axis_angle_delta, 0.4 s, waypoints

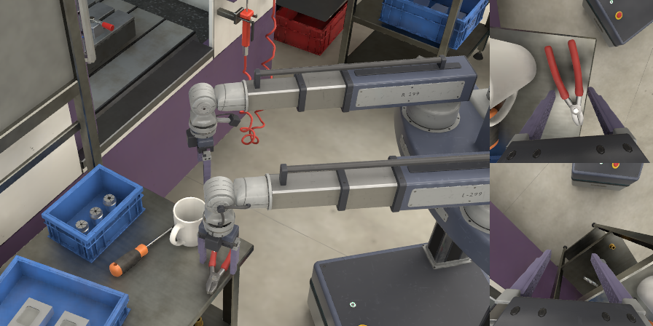R 648 -208 806, 0 0 -100, 0 100 0, 80. L 671 100 806, 1 -1 -100, -82 57 -1, 65. Camera 852 1006 2067, -18 -68 -71, -97 22 3

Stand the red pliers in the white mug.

right position: 0.0 0.0 0.0
left position: -1.8 -3.5 -0.1; rotation: 0.06 0.03 1.00 8.1
